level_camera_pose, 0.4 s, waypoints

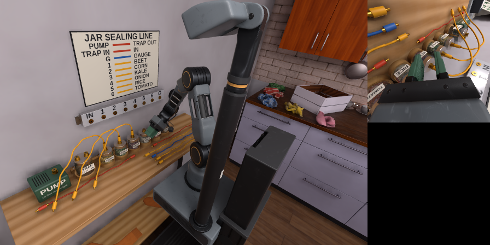R -132 620 841, -56 65 -51, -36 -75 -56, 26. Base. Camera 757, 5 53 85, 99 -10 0
R467655460444565449464425444026 B500500500

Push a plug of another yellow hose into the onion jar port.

R470655457444563446444423468026
